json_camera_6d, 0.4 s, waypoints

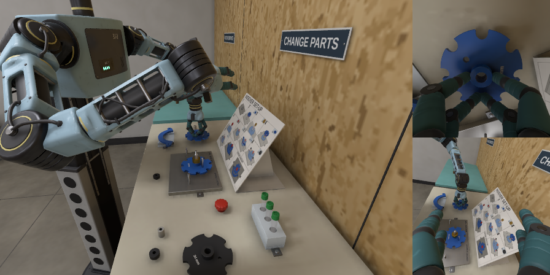R 10 -141 589, 15 -8 98, 96 -23 -17, 112, tips 19 -66 131, 19 66 131, -19 66 131, -19 -66 131. L -54 -22 1124, 1 90 44, 96 11 -26, 29, tips 19 22 130, 19 -23 131, -19 -6 131, -19 5 131. Base. Camera 1378, -1 -90 -44
{"right": {"position": [0.010, -0.141, 0.589], "rotation": [-0.243, -0.969, -0.044, 0.958, -0.232, -0.169], "gripper": 0.112, "thumb": [0.019, -0.066, 0.131], "index": [0.019, 0.066, 0.131], "middle": [-0.019, 0.066, 0.131], "ring": [-0.019, -0.066, 0.131]}, "left": {"position": [-0.054, -0.022, 1.124], "rotation": [0.287, -0.422, 0.860, 0.958, 0.114, -0.264], "gripper": 0.029, "thumb": [0.019, 0.022, 0.130], "index": [0.019, -0.023, 0.131], "middle": [-0.019, -0.006, 0.131], "ring": [-0.019, 0.005, 0.131]}, "base": [0.000, 0.000, 0.000]}

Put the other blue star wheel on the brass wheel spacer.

{"right": {"position": [0.010, -0.141, 0.589], "rotation": [-0.244, -0.969, -0.044, 0.957, -0.233, -0.170], "gripper": 0.112, "thumb": [0.019, -0.066, 0.131], "index": [0.019, 0.066, 0.131], "middle": [-0.019, 0.066, 0.131], "ring": [-0.019, -0.066, 0.131]}, "left": {"position": [-0.053, -0.034, 1.115], "rotation": [0.329, -0.423, 0.844, 0.944, 0.133, -0.301], "gripper": 0.014, "thumb": [0.019, 0.014, 0.128], "index": [0.019, -0.009, 0.126], "middle": [-0.019, 0.008, 0.123], "ring": [-0.019, -0.011, 0.123]}, "base": [0.000, 0.000, 0.000]}
